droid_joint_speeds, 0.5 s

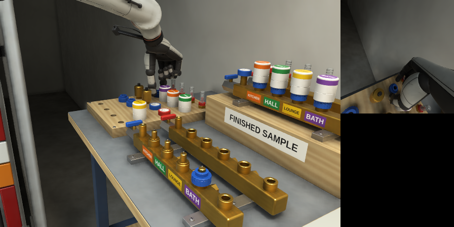R joints -6 35 71 5 46 -40, 810 137 918, -1 0 -100, 91 40 -1, 27, tips 21 33 176, 22 100 178, 9 62 105, -14 57 94, -30 56 85. Torso joints 403. Base. Camera 153 -672 1202, 62 70 -34, 75 -66 2

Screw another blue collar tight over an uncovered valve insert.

[0.00, 0.00, 0.04, 0.04, -0.06, -0.01, 0.81, 0.000, 0.004, 0.001, -0.001, -0.002, 0.000, 0.000, 0.000, 0.000, 0.000, 0.000, 0.000, 0.000, 0.000, 0.000, 0.000, 0.000, 0.000, 0.000]
